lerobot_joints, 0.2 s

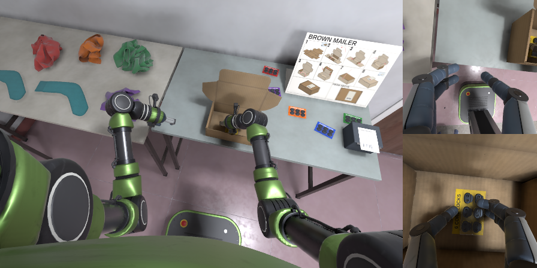R joints -13 10 82 34 -68 81, 607 -60 803, 44 -5 -89, 10 -99 10, 41, tips 0 -30 145, 12 21 144, -12 35 147. L joints 19 0 112 54 -105 80, 502 239 914, 34 -15 -93, -5 -99 14, 39, tips 0 29 145, 12 -28 147, -12 -27 146. Torso joints 656. Base. Camera 96 11 1642, 46 8 -89, 17 -99 0
{"right_j1.pos": -13.1, "right_j2.pos": 9.8, "right_j3.pos": 82.5, "right_j4.pos": 34.4, "right_j5.pos": -67.8, "right_j6.pos": 80.5, "right_grip.pos": 33, "right_thumb_x.pos": 0.0, "right_thumb_y.pos": -30.5, "right_thumb_z.pos": 144.6, "right_index_x.pos": 11.5, "right_index_y.pos": 20.7, "right_index_z.pos": 144.2, "right_middle_x.pos": -11.5, "right_middle_y.pos": 34.7, "right_middle_z.pos": 147.0, "left_j1.pos": 19.2, "left_j2.pos": -0.4, "left_j3.pos": 111.9, "left_j4.pos": 53.9, "left_j5.pos": -104.7, "left_j6.pos": 79.8, "left_grip.pos": 31, "left_thumb_x.pos": 0.0, "left_thumb_y.pos": 29.0, "left_thumb_z.pos": 145.2, "left_index_x.pos": 11.5, "left_index_y.pos": -27.6, "left_index_z.pos": 146.9, "left_middle_x.pos": -11.5, "left_middle_y.pos": -27.4, "left_middle_z.pos": 146.3, "t1.pos": 655.6, "forward.pos": 0.0, "left.pos": 0.0, "turn_left.pos": 0.0}

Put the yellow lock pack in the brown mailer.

{"right_j1.pos": -13.1, "right_j2.pos": 9.8, "right_j3.pos": 82.4, "right_j4.pos": 34.4, "right_j5.pos": -67.7, "right_j6.pos": 80.5, "right_grip.pos": 51, "right_thumb_x.pos": 0.0, "right_thumb_y.pos": -45.0, "right_thumb_z.pos": 144.6, "right_index_x.pos": 11.5, "right_index_y.pos": 38.8, "right_index_z.pos": 145.7, "right_middle_x.pos": -11.5, "right_middle_y.pos": 46.3, "right_middle_z.pos": 146.1, "left_j1.pos": 19.2, "left_j2.pos": -0.4, "left_j3.pos": 111.9, "left_j4.pos": 53.9, "left_j5.pos": -104.7, "left_j6.pos": 79.8, "left_grip.pos": 31, "left_thumb_x.pos": 0.0, "left_thumb_y.pos": 28.9, "left_thumb_z.pos": 145.3, "left_index_x.pos": 11.5, "left_index_y.pos": -27.2, "left_index_z.pos": 146.8, "left_middle_x.pos": -11.5, "left_middle_y.pos": -26.9, "left_middle_z.pos": 146.2, "t1.pos": 655.6, "forward.pos": 0.0, "left.pos": 0.0, "turn_left.pos": 0.0}
